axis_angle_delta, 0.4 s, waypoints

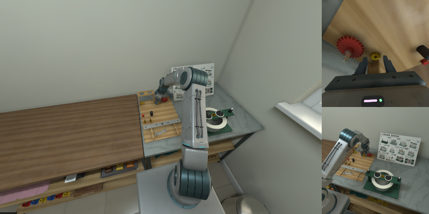R 696 -15 41, 18 24 -95, -81 59 0, 46. Base. Head -14 46. Camera 1 130 696, 68 -17 -72, -25 -97 0

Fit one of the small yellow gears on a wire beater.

position: 0.4 0.5 -1.8; rotation: -0.44 0.70 -0.57 0.8
base: 0.0 0.0 0.0
